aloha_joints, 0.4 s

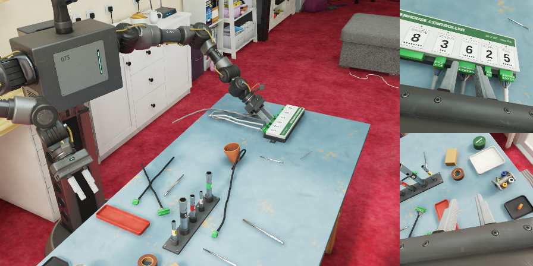R joints 111 47 -122 129 -57 -43 -17, 565 -301 200, 71 0 -71, 0 -100 0, 33. L joints 57 78 -96 84 -1 -17 -80, 566 661 38, 77 18 -61, 23 -97 0, 30. Torso joints 737. Base. Camera 1445 -750 966, -58 62 -52, 74 68 -2
[1.002, 1.355, -1.673, 1.460, -0.010, -0.288, -1.399, 0.27, 1.936, 0.826, -2.123, 2.246, -1.000, -0.742, -0.294, 0.30, 0.737, 0.000, 0.000, 0.000]

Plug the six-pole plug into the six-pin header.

[1.004, 1.359, -1.673, 1.465, -0.021, -0.288, -1.396, 0.41, 1.936, 0.826, -2.123, 2.247, -1.000, -0.742, -0.293, 0.30, 0.738, 0.000, 0.000, 0.000]
